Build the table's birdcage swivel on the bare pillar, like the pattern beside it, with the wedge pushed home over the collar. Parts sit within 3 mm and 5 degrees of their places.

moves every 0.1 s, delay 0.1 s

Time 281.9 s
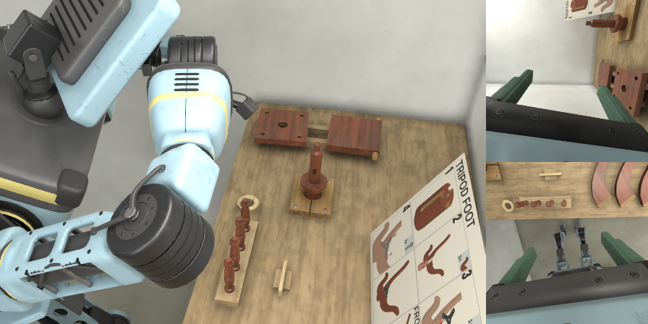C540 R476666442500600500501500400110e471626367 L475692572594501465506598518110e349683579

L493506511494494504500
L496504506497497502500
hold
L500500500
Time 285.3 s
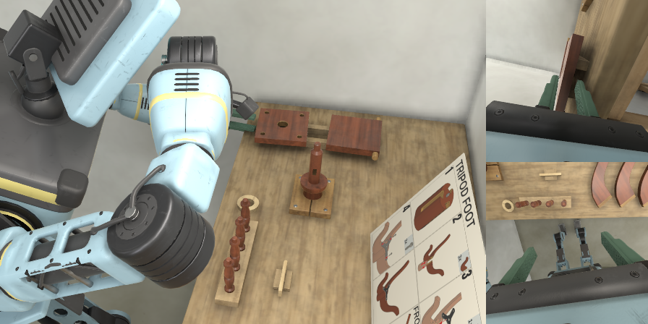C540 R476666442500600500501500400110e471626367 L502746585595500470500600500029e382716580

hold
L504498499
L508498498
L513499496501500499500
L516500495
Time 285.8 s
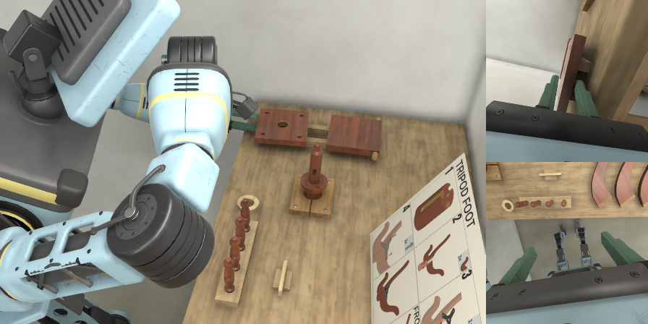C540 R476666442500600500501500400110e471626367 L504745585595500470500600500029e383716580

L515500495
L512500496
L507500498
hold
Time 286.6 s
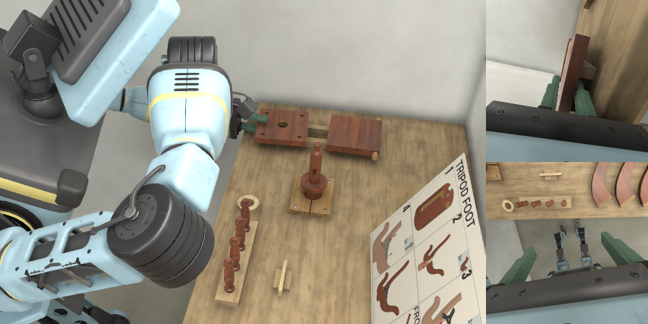C540 R476666442500600500501500400110e471626367 L510745583595499470501600500025e389718580

hold
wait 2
L500495500
L500491500
L500481500
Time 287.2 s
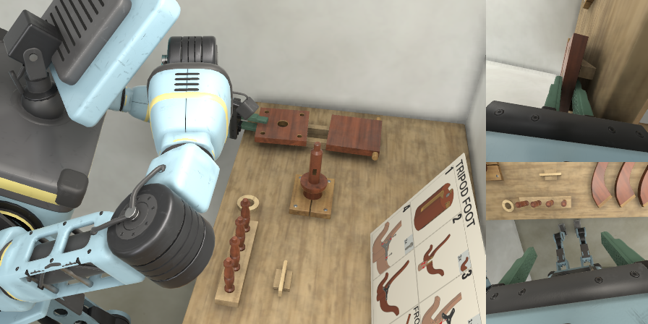C540 R476666442500600500501500400110e471626367 L511745583595500470500600500018e389717580

L499473500
L500472500
L500479499
L500488500
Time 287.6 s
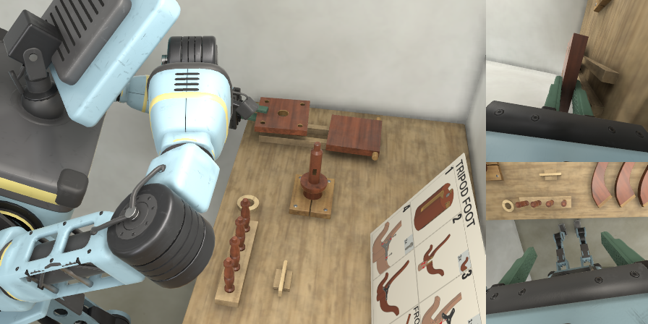C540 R476666442500600500501500400110e471626367 L510736583595500470500600501018e386712583

hold
hold
hold
B500499501
B498495502
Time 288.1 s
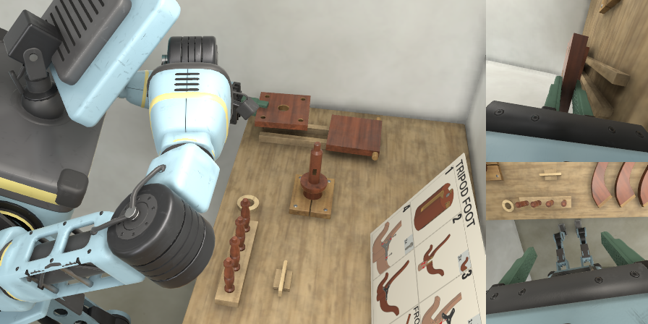C540 R476666442500600500501500400110e471626367 L511732583595500470501600500018e386710584

B497489505
B495483508
B494478510
B492473512
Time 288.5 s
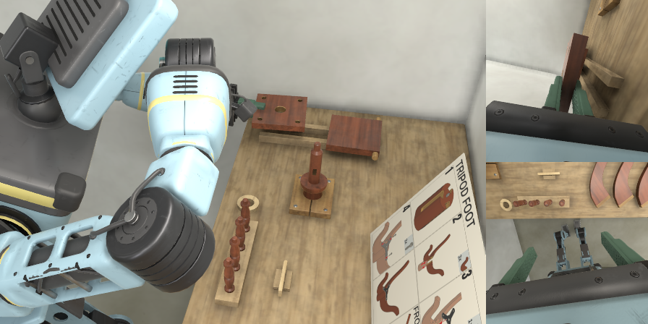C540 R475666441500600500502500400110e471626364 L508732581596500471501600500018e383710580

B491470514
B491467515
B491465516
B490464516
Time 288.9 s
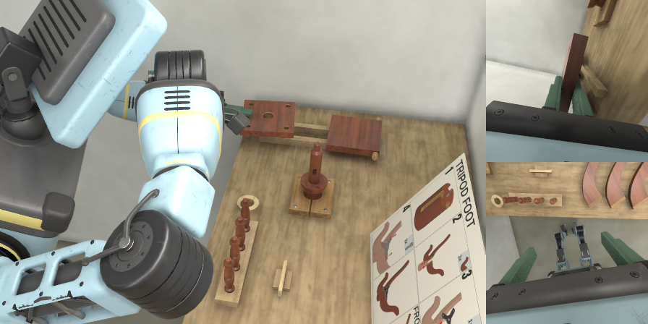C540 R472666430500600500507500400110e472626355 L499732572597500475501600500018e374710567

B490465516
B490466516
B491468515
B492471513
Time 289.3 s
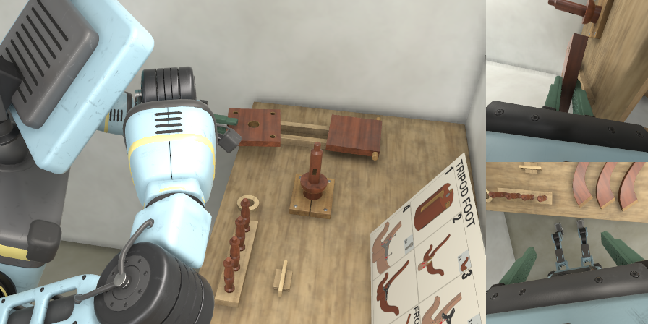C540 R469666419500600500512500401110e472626343 L489732562598500480501600501018e364710551

B493474511
B494479510
B495484508
B497490505
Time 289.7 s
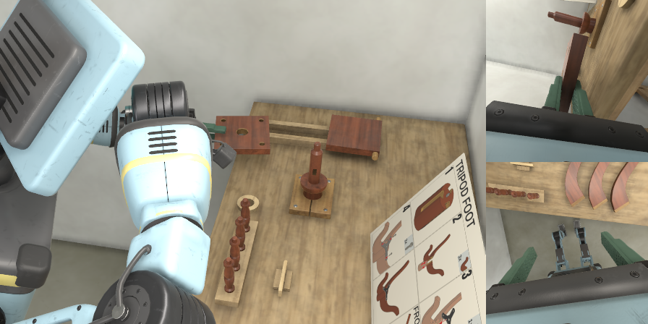C540 R467666410500600501515501401110e473626335 L482732554599500483500600501018e358710538

B499495502
hold
hold
hold
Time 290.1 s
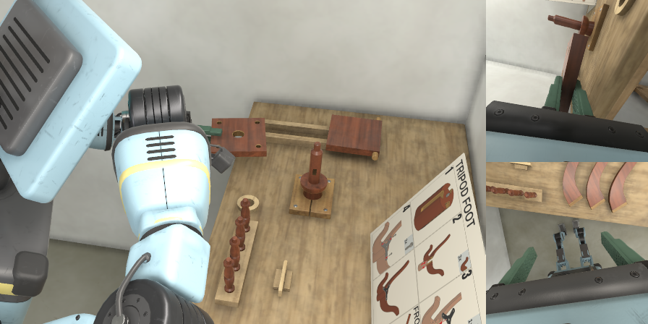C540 R467666408500600501516501401110e474626333 L480732552599500484500600501018e356710535

hold
hold
hold
hold
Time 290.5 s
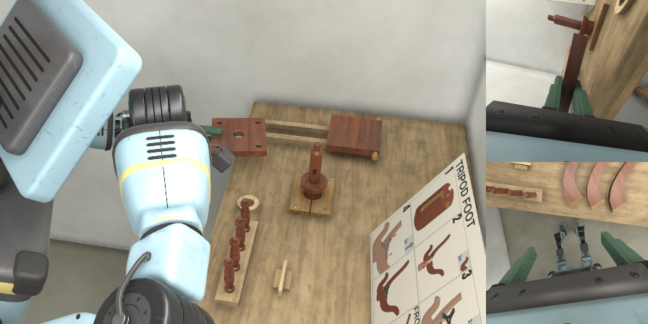C540 R467666408500600500516500401110e474626333 L480732552599500484500600501018e356710535

L503488498
L507476496
L515465491
L523460486
L530460482500502499500
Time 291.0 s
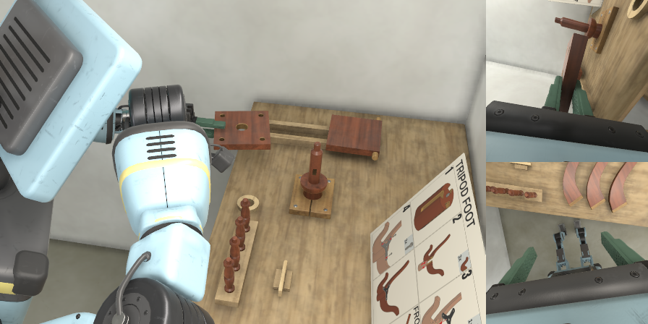C540 R467666408500600500516500401110e474626333 L482726551599500485500600501018e357706538

L534465479500504499500
L534470479500505499500
L533474480500505500500
L531479480500505500500
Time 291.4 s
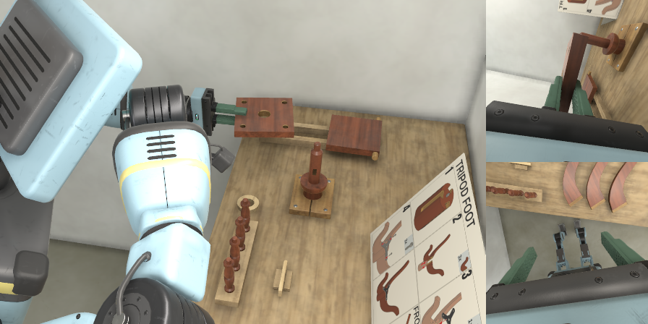C540 R467666408500600500516500401110e474626333 L498708542598499480501600501018e368699544

L531482481500505500500
L532486480500505499500e533501500
L535493478500505499500e537508496
L537502474499506500500e540511492
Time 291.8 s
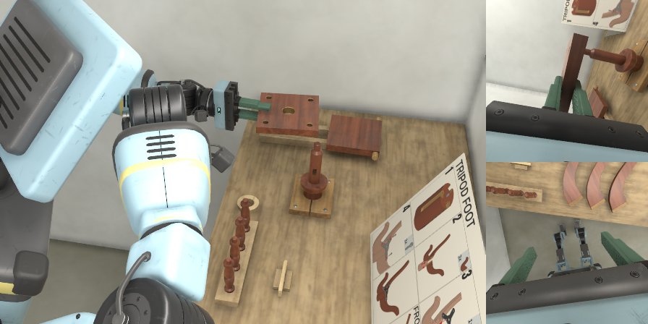C540 R467666408500600500516500401110e474626333 L512700534596499473501600501018e382695547

L530509479500505500500e533512491
L518514486500504499500
L507513493
hold
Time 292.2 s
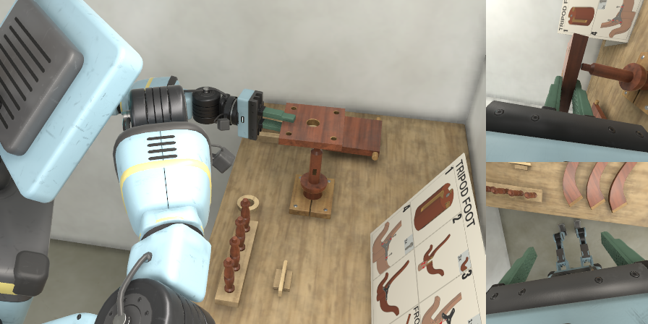C540 R467667408500600500516500401110e474626333 L524703525594499465501600500018e395699543

L500500500500500500500
hold
hold
L502502494
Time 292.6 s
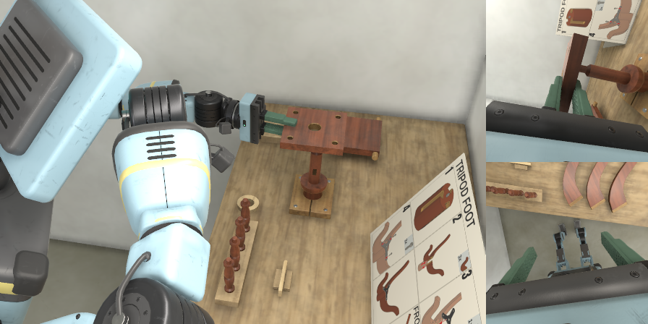C540 R467666408500600500516500401110e474626333 L525704525594499465501600500018e396700543

L503504488
L503508486
L503512489
L502516494
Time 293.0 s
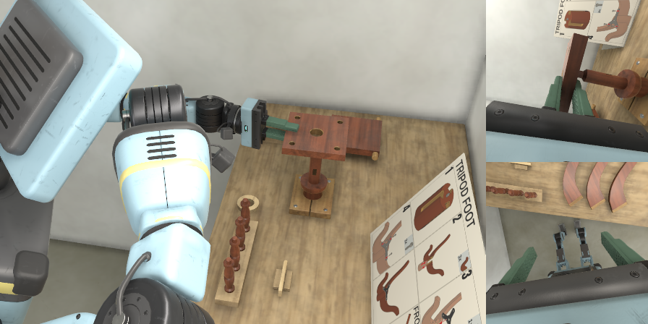C540 R467666408500600500516500401110e474626333 L526707521594499465501600500018e397702542

L500516499
L500514500500500500500
L500513500
L500518499
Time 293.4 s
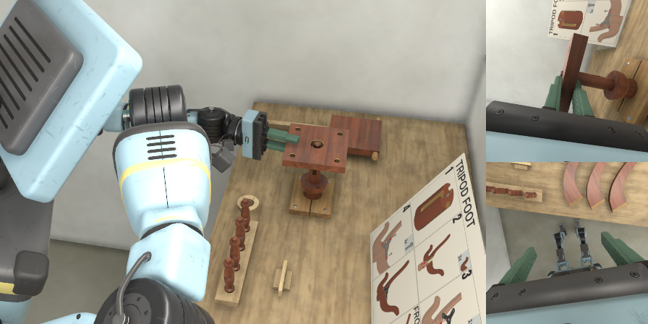C540 R467666408500600500516500401110e474626333 L526713520594500465500600500018e398707539

L500530500
L500532501
L499535500
L500530500
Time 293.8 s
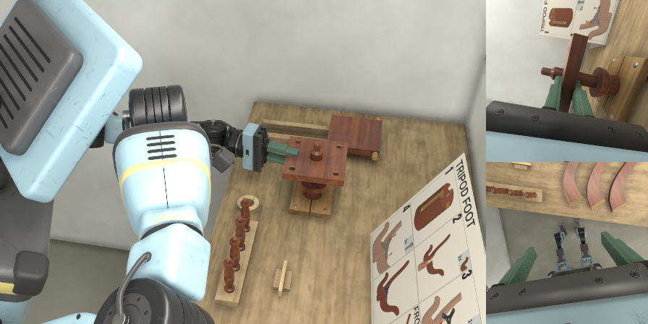C540 R467666408500600500516500401110e474626333 L526724519594500465500600500018e398714535

L500524500
L500514500
L499509500
hold
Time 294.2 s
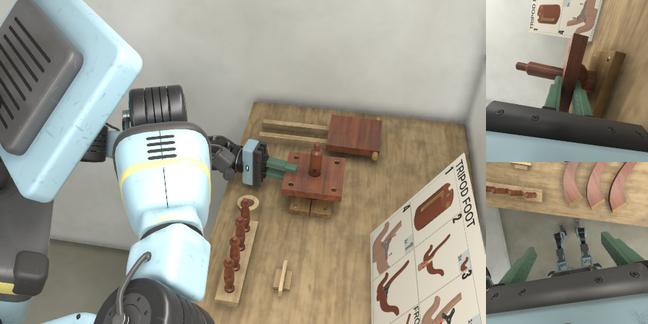C540 R467666408500600500516500401110e474626333 L526735519594500465500600500018e400720530

hold
hold
L500500500500500500516
hold
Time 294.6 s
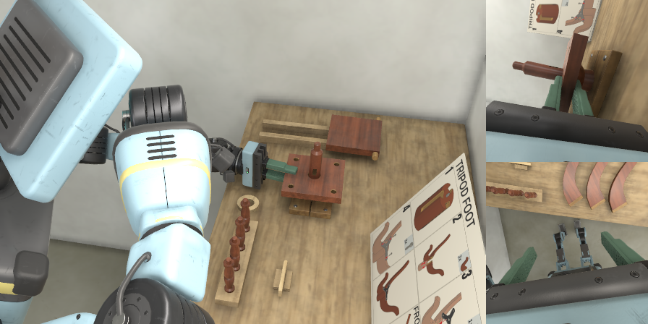C540 R467666408500600500516500401110e474626333 L526736519594500465500600500018e400721529

hold
L500500500
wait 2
L494500503
L486500505
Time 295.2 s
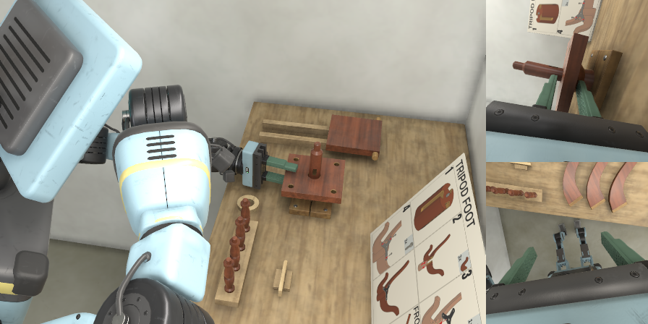C540 R467666408500600500516500401110e474626333 L526736519594500465500600500034e400721529

L479499508
L474497508
L471485505
L471475500499500501500
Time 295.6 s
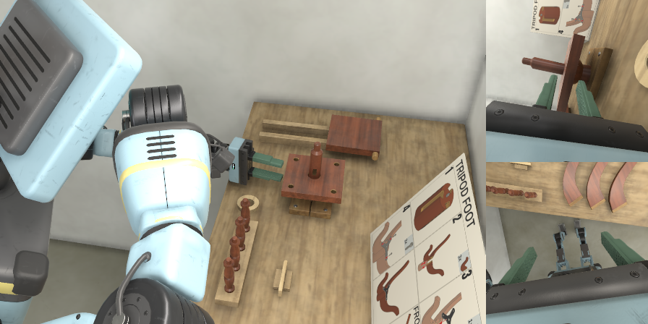C540 R467666408500600501516500401110e474626333 L516735523594500465500600500034e391720532

L476472496496499505500
L483477494493498509540
L490484494492496512540
L493491495490496515535
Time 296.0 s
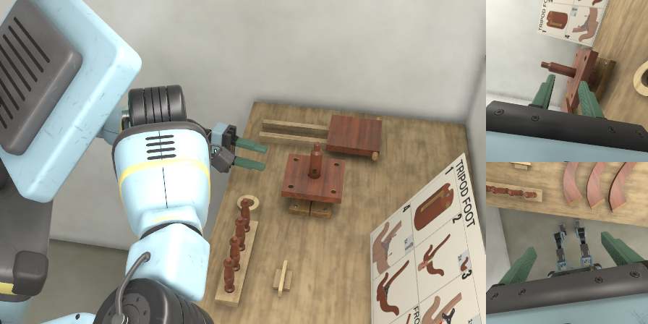C540 R467666408500600501516500401110e474626333 L507725521594505467493600495041e380709540

L493493496489496515500
L493494496490496515500
L493496496492497512500
L494497498494497509500
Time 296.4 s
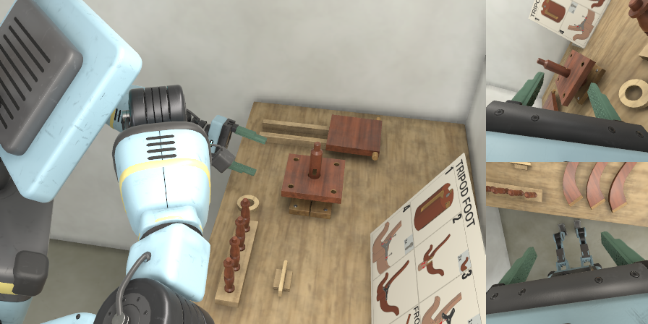C540 R467666408500600500516500401110e474626333 L504721519593522471471593477076e379691548

L495499497495498508500
L496498497495498508500
L495500497495498508500
L495502497495498507500
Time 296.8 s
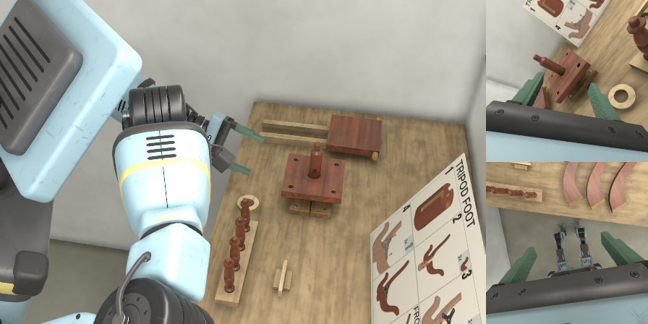C540 R467666408500600500516500401110e474626333 L502720517591531472461586468076e381680550

L495503497495498507500
L495504495495498508500
L495507496494497510500e503494500
L494511496492497513500
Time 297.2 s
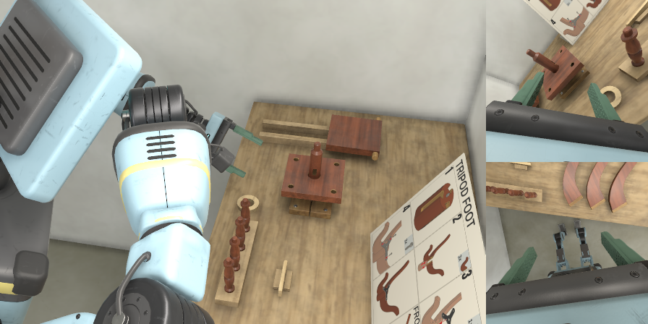C540 R467666408500600500516500401110e474626333 L500721516589538473454580461076e382674551

L494515495490496515500
L496514495489496515500
L496516495489496516500
L497515497490496516500
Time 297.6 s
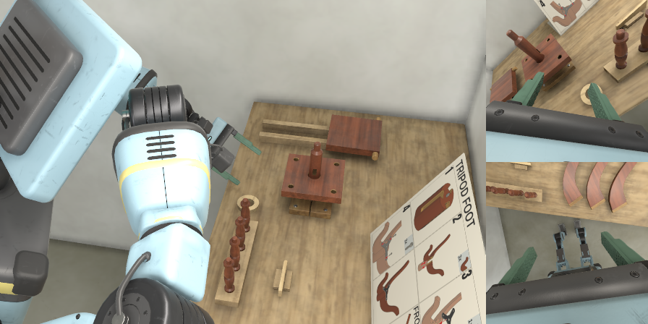C540 R467666408500600500516500401110e474626333 L498727514580553471441560446076e384672551

L497515498490495516500
L498514497489495515500
L498514498489495515500
L498515498490496515500
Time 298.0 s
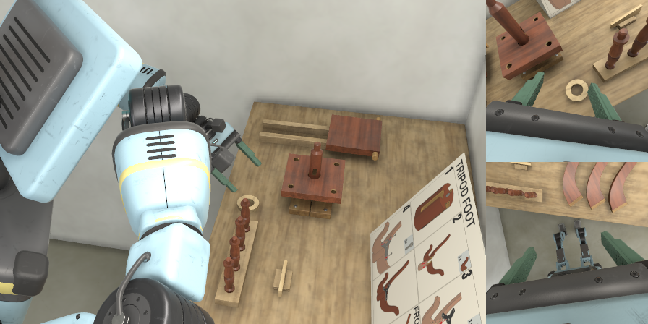C540 R467666408500600500516500401110e474626333 L497734513568565466434535434076e388673551

L498514498490496515500
L498514498489495515500
L498512498491496514500
L498510499493497511500
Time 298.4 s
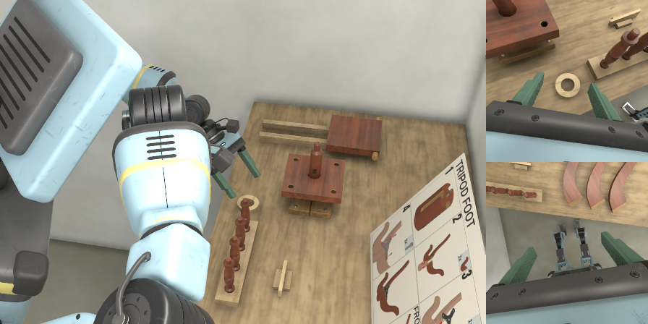C540 R467666408500600500516500401110e474626333 L496739512557572460433512427076e394674550

L499505500496498506500
L500502500
hold
hold
L501504499
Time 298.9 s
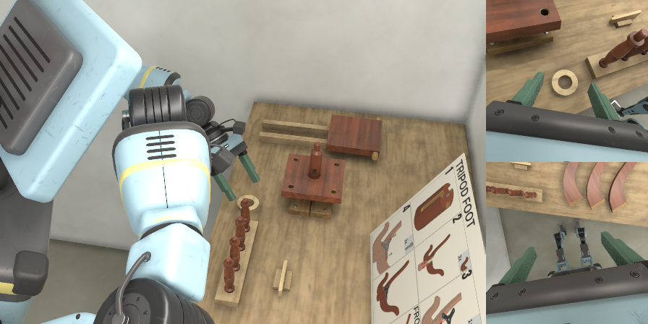C540 R467666408500600500516500401110e474626333 L496742512550575457435500424076e396675549

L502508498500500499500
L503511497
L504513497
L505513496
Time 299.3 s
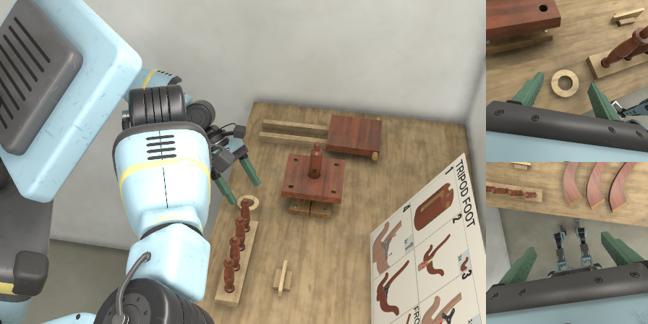C540 R467666408500600501516500401110e474626333 L496745511551574457435501424076e398676549

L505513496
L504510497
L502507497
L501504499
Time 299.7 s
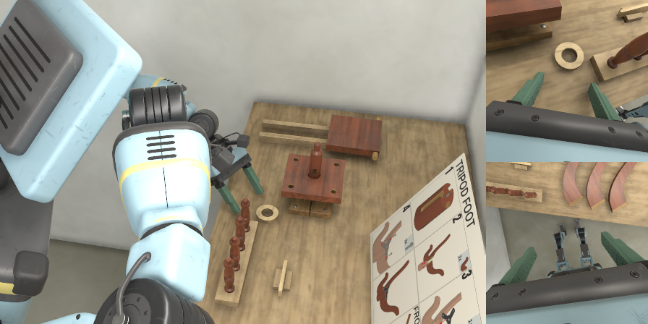C540 R467666408500600500516500401110e474626333 L498750510551574457435501424076e401679548

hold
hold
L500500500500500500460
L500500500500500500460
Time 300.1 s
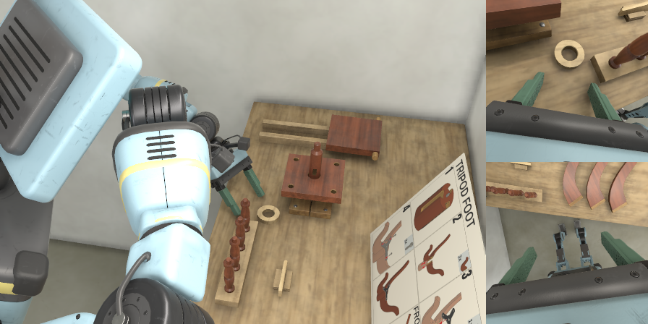C540 R467666408500600501516500401110e474626333 L499751509551574457435501424076e402679548

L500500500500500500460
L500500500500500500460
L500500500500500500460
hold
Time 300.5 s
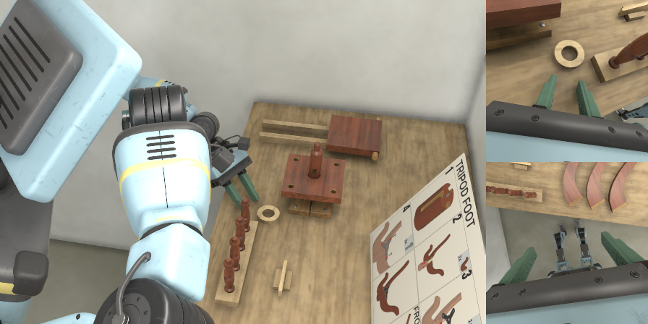C540 R467666408500600501516500401110e474626333 L499751509551574457435501424027e402679548

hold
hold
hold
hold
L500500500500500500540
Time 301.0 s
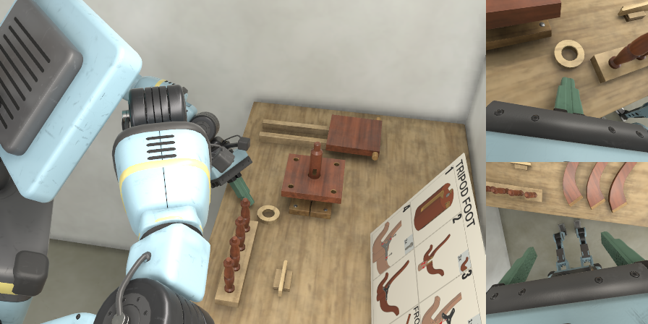C540 R467666408500600501516500401110e474626333 L499751509551574457435501424000e402679548

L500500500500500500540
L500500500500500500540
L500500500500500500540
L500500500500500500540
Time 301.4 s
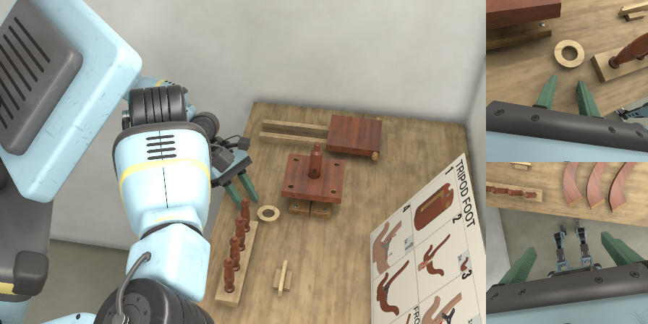C540 R467666408500600501516500401110e474626333 L499751509551574457435501424041e402679548

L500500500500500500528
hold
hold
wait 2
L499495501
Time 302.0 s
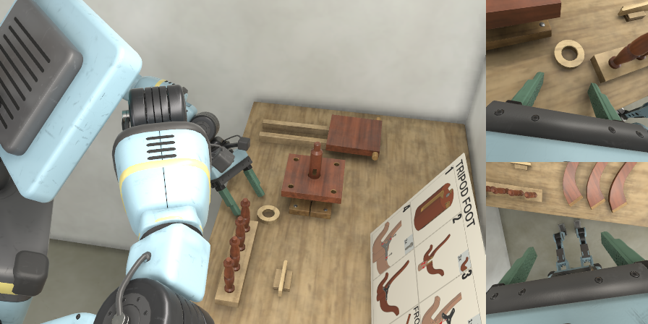C540 R467666408500600501516500401110e474626333 L499751509551574457435501424076e402679548

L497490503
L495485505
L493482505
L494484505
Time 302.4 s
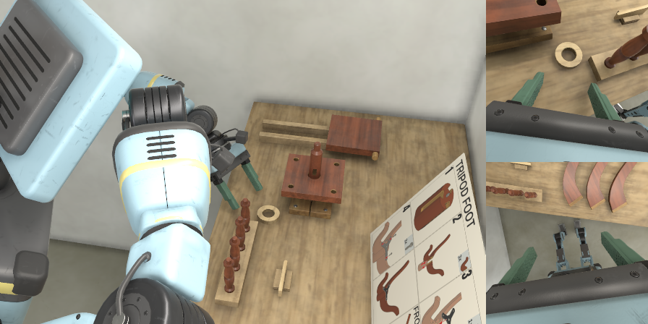C540 R467666408500600501516500401110e474626333 L497746511551574457435501424076e399678548

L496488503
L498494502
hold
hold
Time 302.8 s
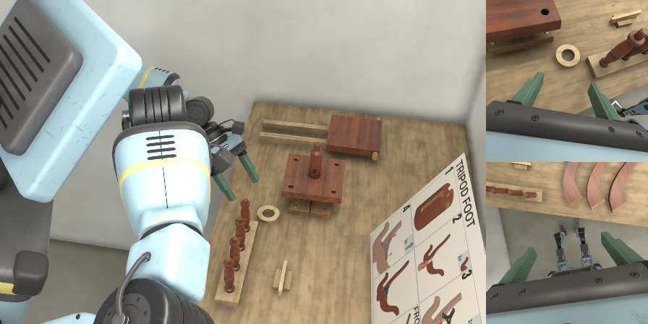C540 R467666408500600501516500401110e474626333 L495742512551574457435501424076e396676549

L504498498498503499487e505498499
L508495496497507498500
L514495493496511497500
L518498490494514496500
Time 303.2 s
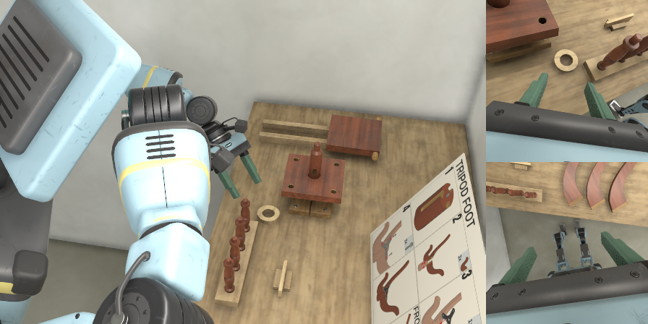C540 R467666408500600501516500401110e474626333 L498741511549572451430500429063e398675549

L521501488493516495500
L520504489494516495500
L515506490495513496500
L509505493496509497500
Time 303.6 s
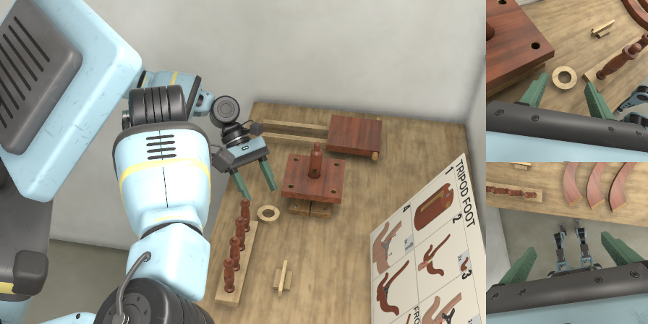C540 R467666408500600500516500401110e474626333 L506741506541563434415499447063e409682545

L503503496
hold
L500500500
hold
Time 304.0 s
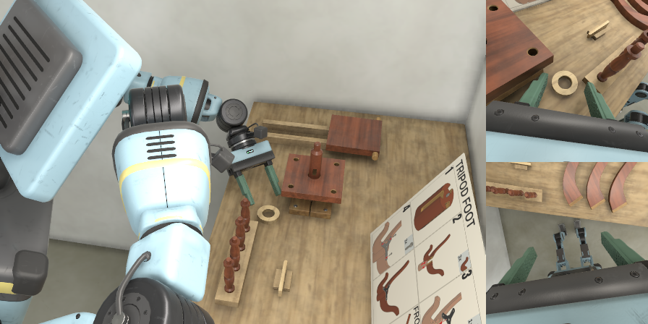C540 R467666408500600501516500401110e474626333 L508743505538561430412500452063e414685542

L501501499
L502505497
L502510495501500500500
L503513494
L504514493e507504496
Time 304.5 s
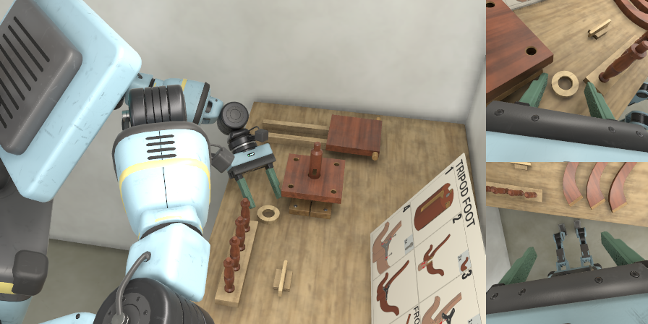C540 R467666408500600501516500401110e474626333 L508744504538561430412500452063e415686541

L504514493
L503511494
L502506497
hold
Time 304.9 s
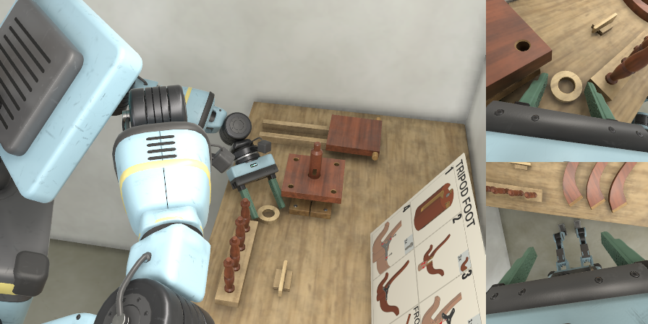C540 R467666408500600500516500401110e474626333 L510750501538561431412500452063e417689540

hold
L499500500500500500460
L499500500500500500460
L500500500500500500460
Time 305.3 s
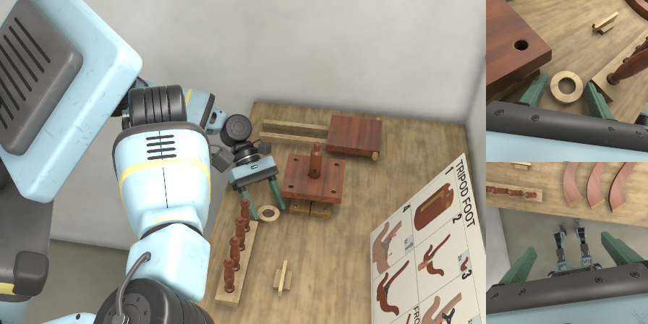C540 R467666408500600501516500401110e474626333 L510751500538562431412500452057e417689539

L500500500500500500490
L500500500500500500490
L500500500500500500490
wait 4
L497497502
L494494505
L491491508
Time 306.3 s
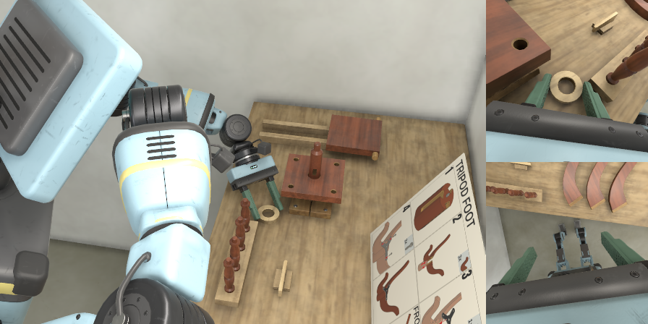C540 R467666408500600501516500401110e474626333 L510751500538562431412500452052e417689540

L489489510
L488488510
L489487510
L491482509500495500500
